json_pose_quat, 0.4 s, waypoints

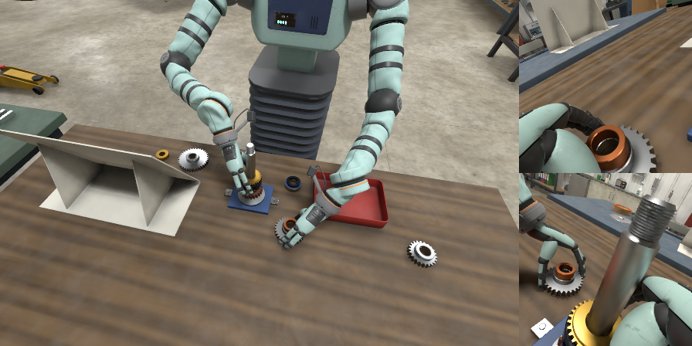R 530 -25 88, -11 41 -91, 97 26 0, 74, tips 12 -4 104, 18 82 106, 4 82 105. L 608 113 16, -10 -41 -91, -97 26 -1, 74, tips 12 3 105, 18 -83 105, 4 -83 105. Base. Camera 950 115 625, -63 -17 -76, -27 96 1
{"right": {"position": [0.530, -0.025, 0.088], "rotation": [0.172, -0.594, -0.775, -0.130], "gripper": 0.074, "thumb": [0.012, -0.004, 0.104], "index": [0.018, 0.082, 0.106], "middle": [0.004, 0.082, 0.105]}, "left": {"position": [0.608, 0.113, 0.016], "rotation": [0.167, 0.593, -0.776, 0.137], "gripper": 0.074, "thumb": [0.012, 0.003, 0.105], "index": [0.018, -0.083, 0.105], "middle": [0.004, -0.083, 0.105]}, "base": [0.000, 0.000, 0.000]}

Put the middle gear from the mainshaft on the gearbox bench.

{"right": {"position": [0.529, -0.025, 0.089], "gripper": 0.060, "thumb": [0.012, 0.006, 0.104], "index": [0.018, 0.074, 0.106], "middle": [0.004, 0.073, 0.105]}, "left": {"rotation": [0.168, 0.593, -0.775, 0.136], "gripper": 0.060, "thumb": [0.013, -0.002, 0.106], "index": [0.017, -0.080, 0.106], "middle": [0.003, -0.081, 0.105]}}
